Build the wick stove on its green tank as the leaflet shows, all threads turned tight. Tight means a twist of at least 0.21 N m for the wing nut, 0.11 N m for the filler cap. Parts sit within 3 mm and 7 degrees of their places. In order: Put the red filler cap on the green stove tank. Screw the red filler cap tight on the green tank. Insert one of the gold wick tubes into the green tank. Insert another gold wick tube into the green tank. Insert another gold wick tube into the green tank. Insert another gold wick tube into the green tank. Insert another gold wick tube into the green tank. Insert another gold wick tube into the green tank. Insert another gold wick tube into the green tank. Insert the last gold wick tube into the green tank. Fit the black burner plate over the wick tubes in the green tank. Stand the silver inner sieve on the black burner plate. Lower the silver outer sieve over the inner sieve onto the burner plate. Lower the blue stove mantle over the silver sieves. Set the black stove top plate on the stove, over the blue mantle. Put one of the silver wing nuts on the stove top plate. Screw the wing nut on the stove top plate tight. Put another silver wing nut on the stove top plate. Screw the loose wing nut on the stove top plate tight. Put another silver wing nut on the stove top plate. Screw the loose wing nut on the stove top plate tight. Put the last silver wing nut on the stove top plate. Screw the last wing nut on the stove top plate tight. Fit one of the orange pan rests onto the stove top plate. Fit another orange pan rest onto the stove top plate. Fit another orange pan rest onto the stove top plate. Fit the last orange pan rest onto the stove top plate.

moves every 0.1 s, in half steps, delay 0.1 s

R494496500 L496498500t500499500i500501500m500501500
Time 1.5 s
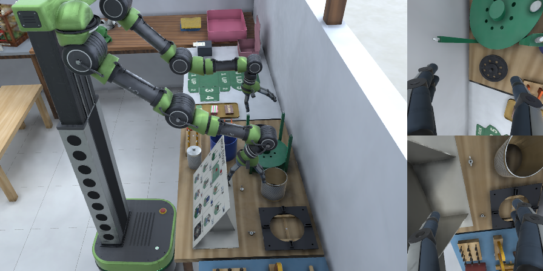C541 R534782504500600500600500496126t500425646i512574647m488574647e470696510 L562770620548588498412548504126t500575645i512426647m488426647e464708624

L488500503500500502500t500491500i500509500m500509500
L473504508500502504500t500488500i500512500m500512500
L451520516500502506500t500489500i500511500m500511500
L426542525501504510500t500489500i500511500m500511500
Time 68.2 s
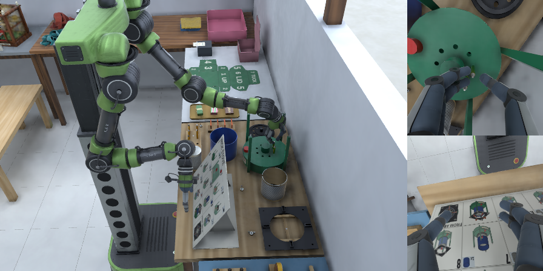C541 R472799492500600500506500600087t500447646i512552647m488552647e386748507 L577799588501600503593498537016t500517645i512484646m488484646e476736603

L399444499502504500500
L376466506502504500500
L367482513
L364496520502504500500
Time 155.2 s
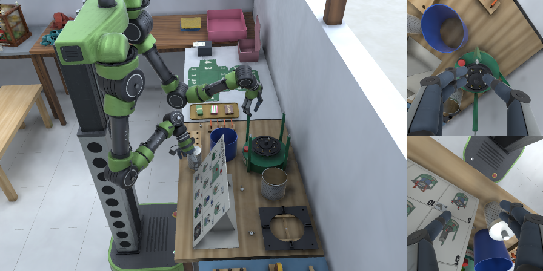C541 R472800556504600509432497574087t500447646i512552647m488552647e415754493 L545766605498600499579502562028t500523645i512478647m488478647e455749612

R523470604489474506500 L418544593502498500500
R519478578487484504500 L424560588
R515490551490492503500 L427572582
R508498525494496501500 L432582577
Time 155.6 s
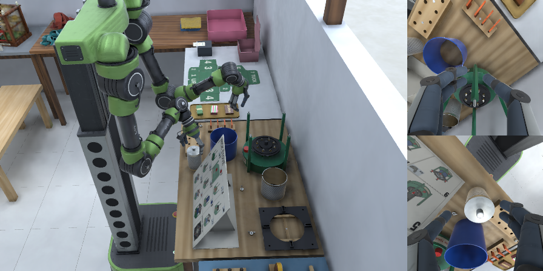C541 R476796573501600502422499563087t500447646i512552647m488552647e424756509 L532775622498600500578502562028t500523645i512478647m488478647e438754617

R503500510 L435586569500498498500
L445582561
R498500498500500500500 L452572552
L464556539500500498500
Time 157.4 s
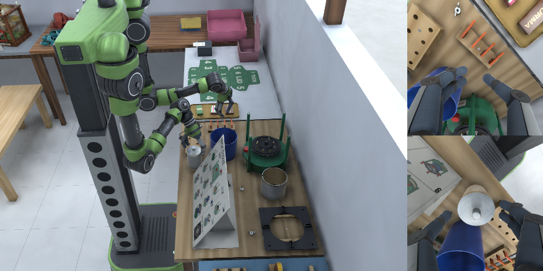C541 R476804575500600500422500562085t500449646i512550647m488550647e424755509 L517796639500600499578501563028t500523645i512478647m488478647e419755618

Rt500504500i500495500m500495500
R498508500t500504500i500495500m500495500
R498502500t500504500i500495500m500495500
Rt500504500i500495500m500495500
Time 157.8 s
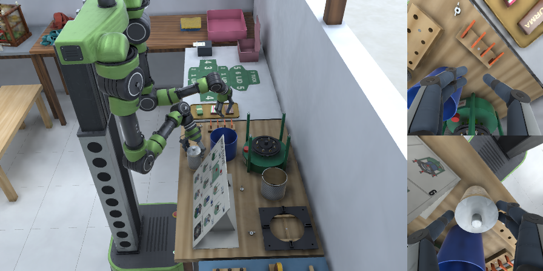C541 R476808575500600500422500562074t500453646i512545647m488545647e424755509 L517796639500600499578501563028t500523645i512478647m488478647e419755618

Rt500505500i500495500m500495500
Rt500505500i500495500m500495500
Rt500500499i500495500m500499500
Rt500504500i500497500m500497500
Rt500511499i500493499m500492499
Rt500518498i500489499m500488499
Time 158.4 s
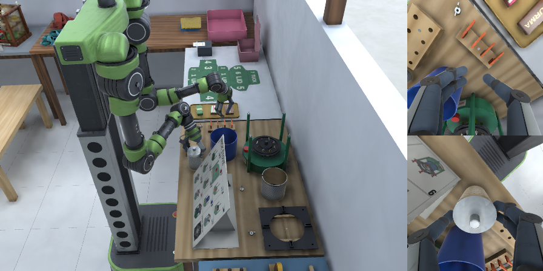C541 R476808575500600500422500562067t500456645i512540647m488541647e424756509 L517796639500600499578501563028t500523645i512478647m488478647e419755618

Rt500518497i500488498m500487498
R498496498t500518497i500486498m500485498
R498486498i500485498
R498476500
R498472500
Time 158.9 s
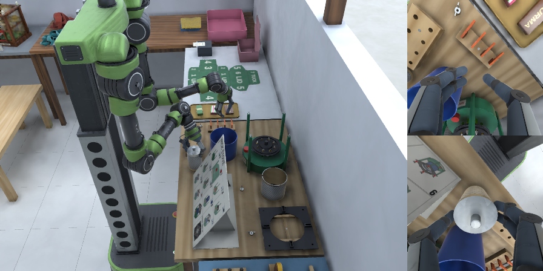C541 R476806575500600500422500562064t500459645i512540647m488541647e424756509 L517796639500600499578501563028t500523645i512478647m488478647e419755618

R498474500
R498482500
R498490500
hold
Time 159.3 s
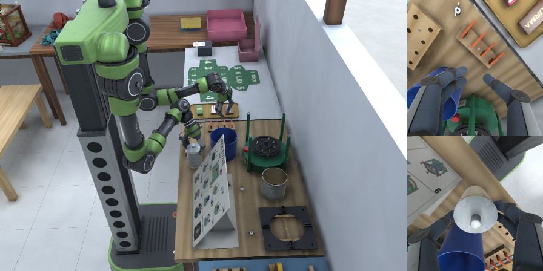C541 R476803575500600500422500562064t500459645i512540647m488541647e424755509 L517796639500600499578501563028t500523645i512478647m488478647e419755618

hold
R504480499
R513456496500496500500
R533428495500492498500
R551412495500488498500
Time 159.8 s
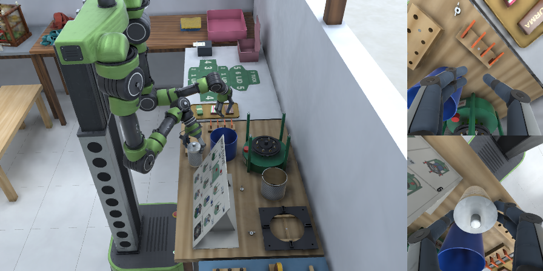C541 R478798575500600500421500561064t500459645i512540647m488541647e424755510 L517796639500600499578501563028t500523645i512478647m488478647e419755618

R573408497500486498500
R587410497500486498500 L498498500
R599418500500486498500
R605426503500490498500
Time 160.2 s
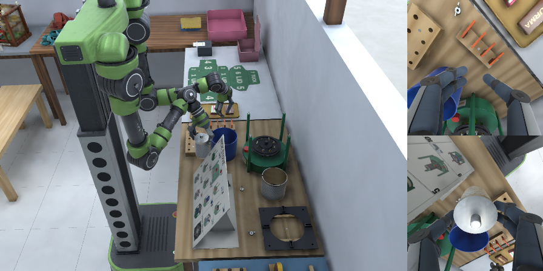C541 R491783574501600501416500555064t500459645i512540647m488541647e430755518 L517796639500600499578501563028t500523645i512478647m488478647e419755618

R610434508500494498500
R615442513500496498500
R619450515500498500500
R621458518500502500500
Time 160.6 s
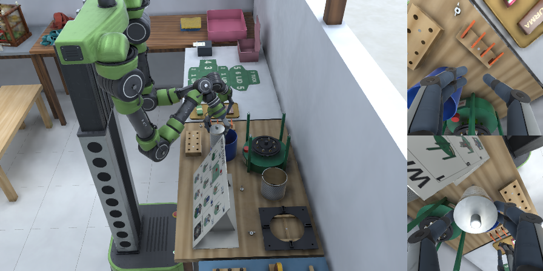C541 R511772576501600501414500551064t500459645i512540647m488541647e443751529 L517796639500600499578501563028t500523645i512478647m488478647e419755618

R622466520500506500500
R624474522502508500500
R624482522502512500500
R626488520502512500500
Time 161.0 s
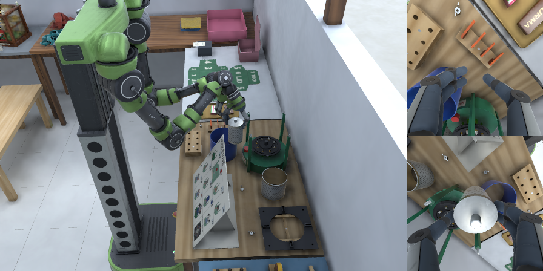C541 R533767580499600501416499554064t500459645i512540647m488541647e460743538 L517796639500600499578501563028t500523645i512478647m488478647e419755618

R625494518500514500500
R623500516500512500500
R612510510500512498500
R596522504500508498500
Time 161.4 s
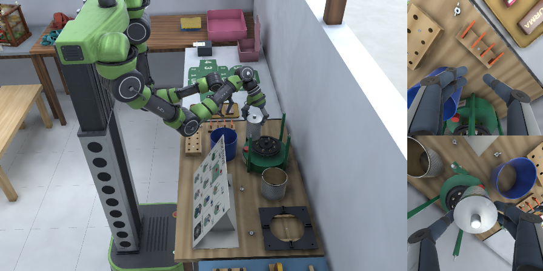C541 R553766583498600501420498559064t500459645i512540647m488541647e472734544 L517796639500600499578501563028t500523645i512478647m488478647e419755618

R565540499
R533554495
R509556495
R500546498500500498500
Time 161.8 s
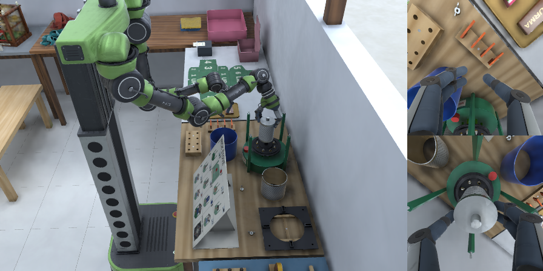C541 R567773584498600500422498562064t500459645i512540647m488541647e481725546 L517796639500600499578501563028t500523645i512478647m488478647e419755618

R498528500
hold
R496502497
hold
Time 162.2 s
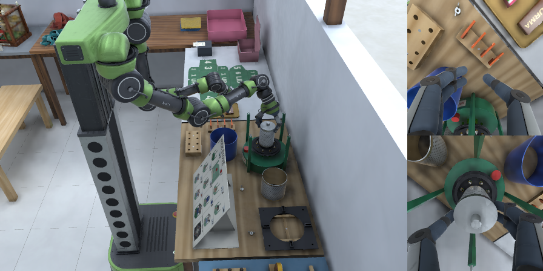C541 R567778584499600500422499562064t500459645i512540647m488541647e481725546 L517796639500600499578501563028t500523645i512478647m488478647e419755618

hold
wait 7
R499496496
hold
hold
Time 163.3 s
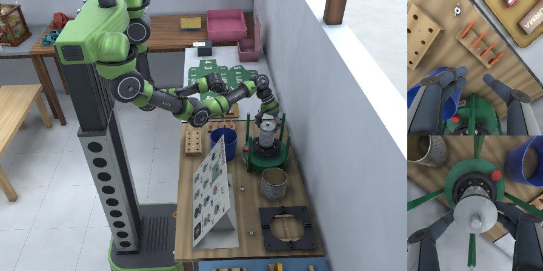C541 R567778583499600500422499562064t500459645i512540647m488541647e481725546 L517796639500600499578501563028t500523645i512478647m488478647e419755618

hold
R498508498
R498518498
R498524498
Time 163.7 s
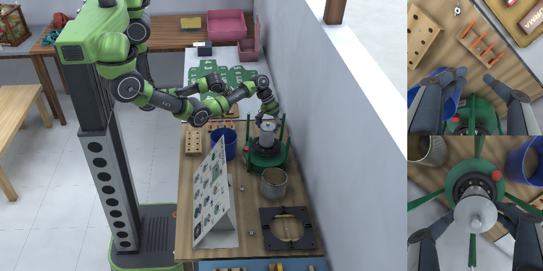C541 R567779583499600500422499562064t500459645i512540647m488541647e481725546 L517796639500600499578501563028t500523645i512478647m488478647e419755618

R498522498
R498514498
hold
hold
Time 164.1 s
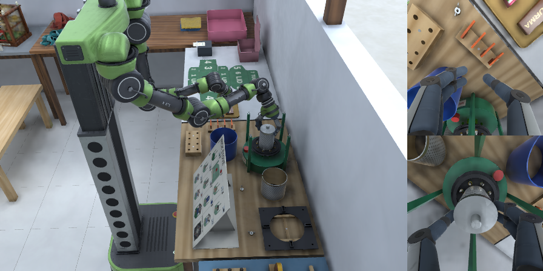C541 R567783583499600500422499562064t500459645i512540647m488541647e481725546 L517796639500600499578501563028t500523645i512478647m488478647e419755618

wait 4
Rt500508499i500492499m500492499
R496500497t500499500i500499500m500499500
Rt500499500i500502500m500502500
Rt500498500i500503500m500503500
Rt500497500i500504500m500504500
R498494498t500492500i500508500m500508500
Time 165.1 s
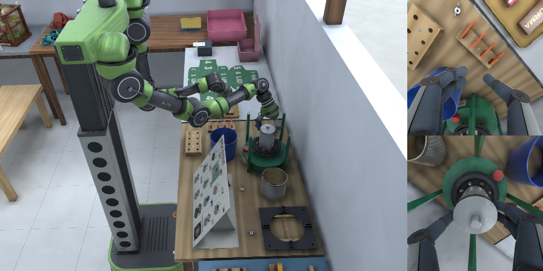C541 R567783583499600500422499562069t500457645i512542647m488543647e481725546 L517796639500600499578501563028t500523645i512478647m488478647e419755618

R498476498
R498454498m500505500
R496436497
R497430493t500497500i500504500m500503500
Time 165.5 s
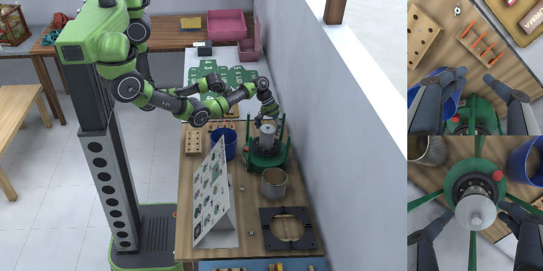C541 R567778583499600500422499562083t500449645i512549647m488550647e481725546 L517796639500600499578501563028t500523645i512478647m488478647e419755618

R494442471498502498500t500489500i500512500m500511500
R492464442496504497500t500483500i500516500m500516500
R495496410497502495500t500482501i500521500m500521500
R502520389
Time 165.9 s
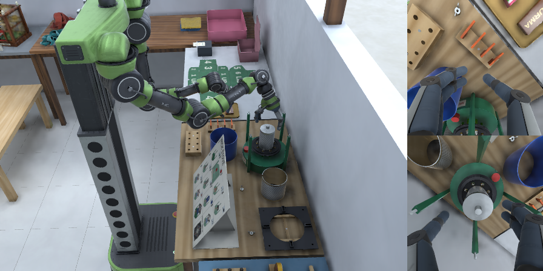C541 R566769577500600499423501563108t500437645i512562647m488562647e479729542 L517796639500600499578501563028t500523645i512478647m488478647e419755618

R509544380499494496500t500491500
R515556381501490496500
R517564385500486498500
R516566387500484500500
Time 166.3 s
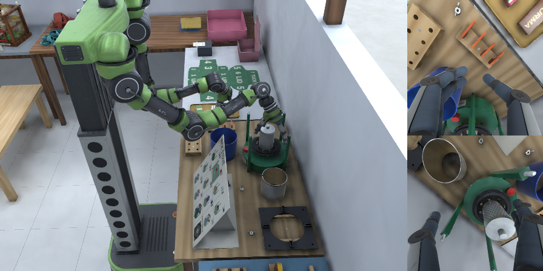C541 R568777557503600499420503560126t500425646i512574647m488574647e475737531 L517796639500600499578501563028t500523645i512478647m488478647e419755618

R514570391500482500500
R509572394502480502500
R502568403502482502500
R498562419502484502500
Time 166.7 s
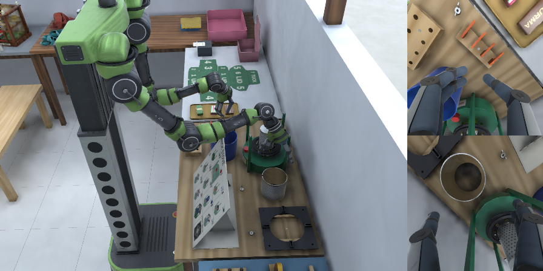C541 R571790538501600500414501551126t500424646i512574647m488574647e472741522 L517796639500600499578501563028t500523645i512478647m488478647e419755618

R494552443500488502500
R495540465
R494524483500496500500
R497510493
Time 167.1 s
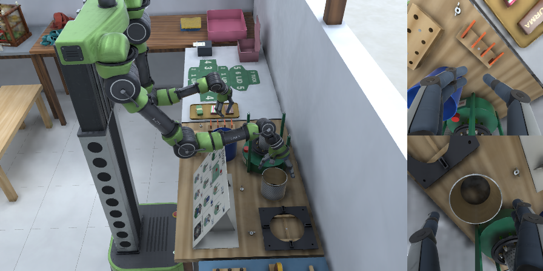C541 R571799529500600500411500545126t500424646i512574647m488574647e470743518 L517796639500600499578501563028t500523645i512478647m488478647e419755618

hold
hold
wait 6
R498498502
hold
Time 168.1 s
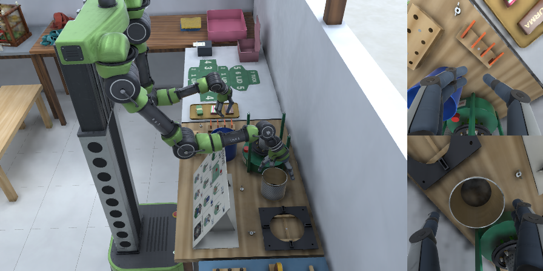C541 R571799528500600500410500545126t500424646i512574647m488574647e470743518 L517796639500600499578501563028t500523645i512478647m488478647e419755618

hold
hold
R494518497
R493536495t500505500i500496500m500496500
R491546495i500495500m500495500
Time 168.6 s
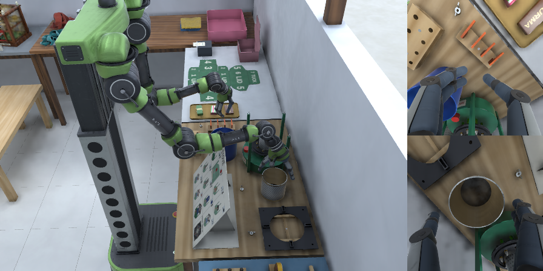C541 R570801528500600500410500545126t500424646i512574647m488574647e469743518 L517796639500600499578501563028t500523645i512478647m488478647e419755618

R495540495
R496526497t500504500i500497500m500496500
Rt500504500i500496500m500496500
Rt500504500m500496500
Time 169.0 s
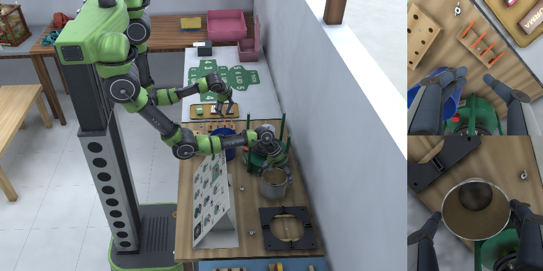C541 R570808528500600500410500545120t500431646i512568647m488568647e469743518 L517796639500600499578501563028t500523645i512478647m488478647e419755618

Rt500504499i500497499m500496499
Rt500504499i500497499m500497499
Rt500504500i500496500m500496500
Rt500506500i500495500m500495500
Rt500502500i500499500m500499500
Rt500508501i500495501m500494501
Rt500515502i500489502m500488502
Rt500520502i500485502m500484502
hold
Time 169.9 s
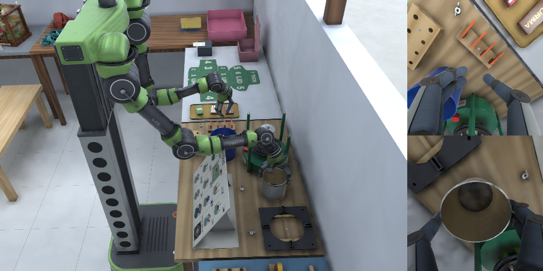C541 R570808528500600500410500545106t500439645i512562647m488562646e469743518 L517796639500600499578501563028t500523645i512478647m488478647e419755618

Rt500520502i500483502m500483502
R498496500
R498486500
R498476500
R498470500
R498472500
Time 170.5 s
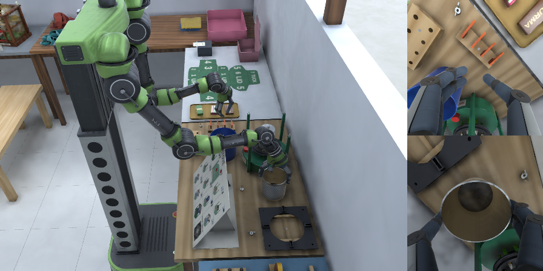C541 R570806528500600500410500545106t500439645i512562647m488562646e469743518 L517796639500600499578501563028t500523645i512478647m488478647e419755618

hold
hold
R498496500
hold
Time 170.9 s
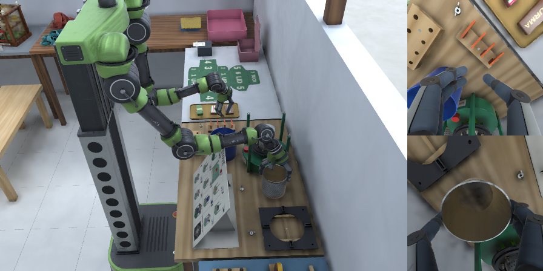C541 R570803528500600500410500545106t500439645i512562647m488562646e469743518 L517796639500600499578501563028t500523645i512478647m488478647e419755618

hold
R498476502
R497452506
R498418514
R496398526498500502500
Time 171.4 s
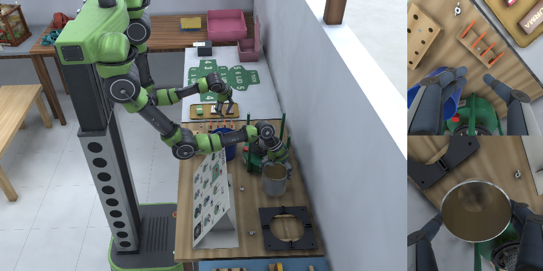C541 R570798528500600500410500545106t500439645i512562647m488562646e469743518 L517796639500600499578501563028t500523645i512478647m488478647e419755618

R494382540
R493380549
R489382559
R486386567502500500500
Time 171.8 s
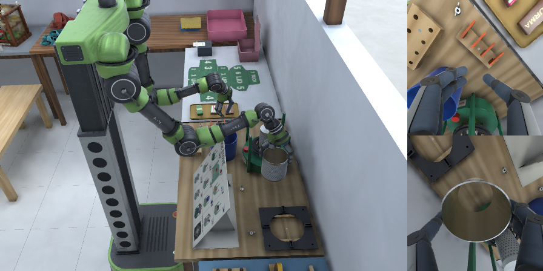C541 R569776537500600499411500545106t500439645i512562647m488562646e472741522 L517796639500600499578501563028t500523645i512478647m488478647e419755618

R485390577
R484396583
R485404591502500500500
R486412597
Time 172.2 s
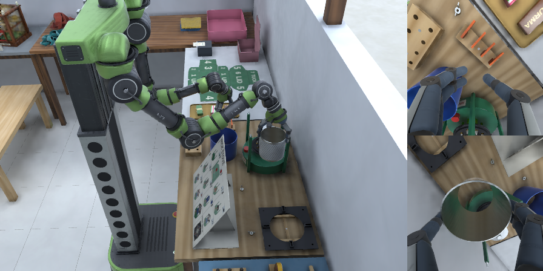C541 R566758551500600500411500545106t500439645i512562647m488562646e477736529 L517796639500600499578501563028t500523645i512478647m488478647e419755618

R489422605
R492434612
R498450613
R504468608
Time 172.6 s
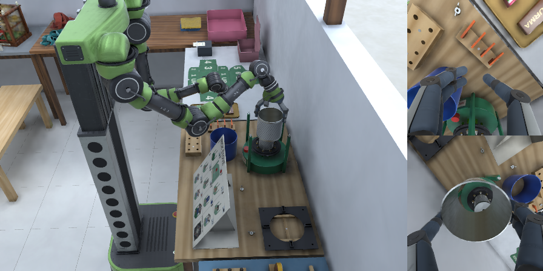C541 R565747568500600501411499545106t500439645i512562647m488562646e480730537 L517796639500600499578501563028t500523645i512478647m488478647e419755618

R508496586
R507524560
R504558529
R501582510
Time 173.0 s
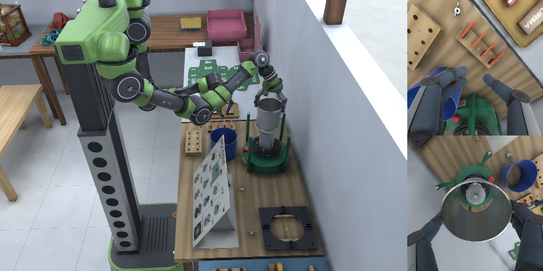C541 R567747583500600500411499545106t500439645i512562647m488562646e483723546 L517796639500600499578501563028t500523645i512478647m488478647e419755618

R498600500
R496604497
R496600497
R496592497
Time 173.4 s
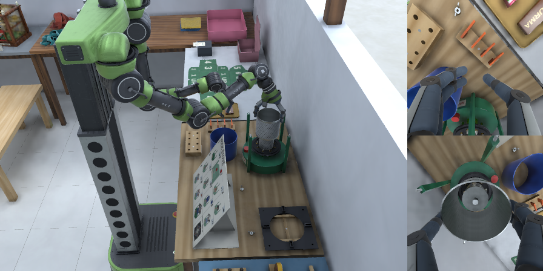C541 R567765583499600501411499545106t500439645i512562647m488562646e481726545 L517796639500600499578501563028t500523645i512478647m488478647e419755618

R498572498
R498554498
R498528498
hold
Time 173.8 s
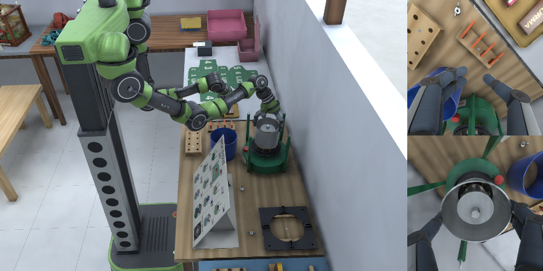C541 R567778583500600501411499545106t500439645i512562647m488562646e479729544 L517796639500600499578501563028t500523645i512478647m488478647e419755618

hold
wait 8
R497498495
hold
hold
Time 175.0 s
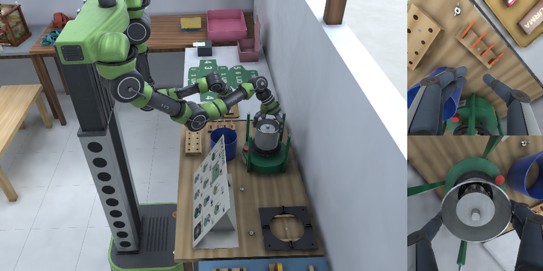C541 R567778583500600501410499545106t500439645i512562647m488562646e479729544 L517796639500600499578501563028t500523645i512478647m488478647e419755618

hold
R498506498
R498516498
R498522498
R498522498
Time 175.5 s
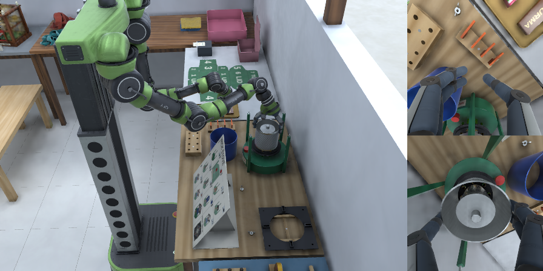C541 R567780583500600501411499545106t500439645i512562647m488562646e478729544 L517796639500600499578501563028t500523645i512478647m488478647e419755618

R498514498
hold
hold
hold
